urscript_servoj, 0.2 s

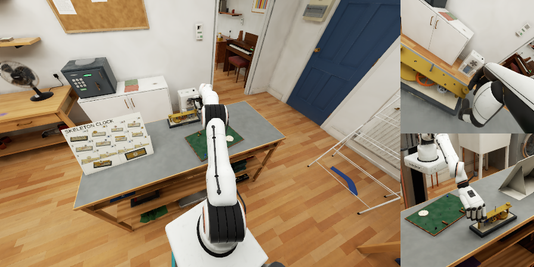R joints 29 60 48 5 42 -36, 837 -360 86, 0 -1 -100, 97 -22 0, 15, tips 25 42 155, 24 95 157, 9 62 106, -14 57 94, -31 55 85. Torso joints 535. Camera 13 113 783, 60 -36 -72, -52 -86 0
servoj([0.4977, 1.0558, 0.8457, 0.0824, 0.7256, -0.6308])
rq_move(227)
set_thumb([0.025, 0.042, 0.155])
set_index([0.024, 0.095, 0.157])
set_middle([0.009, 0.062, 0.106])
set_ring([-0.014, 0.057, 0.094])
set_little([-0.031, 0.055, 0.085])
set_torso([0.535])

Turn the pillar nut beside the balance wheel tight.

servoj([0.4931, 1.0761, 0.8121, 0.0687, 0.7405, -0.6185])
rq_move(232)
set_thumb([0.024, 0.043, 0.155])
set_index([0.024, 0.090, 0.156])
set_middle([0.009, 0.062, 0.105])
set_little([-0.030, 0.055, 0.085])
